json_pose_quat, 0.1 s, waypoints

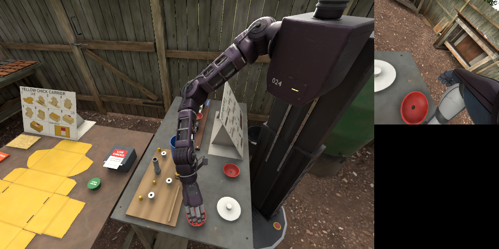R 463 15 114, -1 0 -100, 28 96 0, 81, tips 13 -15 101, 18 94 101, 3 94 103, -11 94 100, -23 92 83. Base. Camera 628 252 758, -38 -66 -65, -85 52 -3
{"arm": {"position": [0.463, 0.015, 0.114], "rotation": [0.007, -0.140, -0.990, -0.001], "gripper": 0.081, "thumb": [0.013, -0.015, 0.101], "index": [0.018, 0.094, 0.101], "middle": [0.003, 0.094, 0.103], "ring": [-0.011, 0.094, 0.100], "little": [-0.023, 0.092, 0.083]}, "base": [0.000, 0.000, 0.000]}

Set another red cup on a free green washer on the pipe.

{"arm": {"position": [0.463, 0.015, 0.069], "rotation": [0.002, -0.165, -0.986, 0.002], "gripper": 0.080, "index": [0.018, 0.095, 0.101], "middle": [0.003, 0.095, 0.103], "little": [-0.023, 0.091, 0.083]}, "base": [0.000, -0.001, 0.000]}
